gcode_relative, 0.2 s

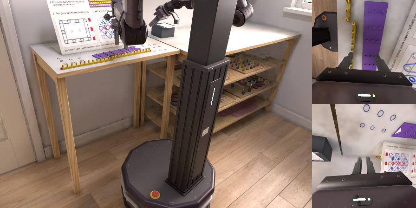R 450 -257 917, 70 17 -70, -25 97 0, 14. L 401 11 851, 0 0 -100, 100 -4 0, 68. Base. Camera -565 760 1216, 58 -63 -51, -71 -70 7

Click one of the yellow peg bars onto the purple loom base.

T1 G91 G1 X-0.4 Y0.0 Z0.2
T2 G91 G1 X-29.6 Y-6.4 Z4.6 A-0.5 B-0.2 C-2.6 S28.4
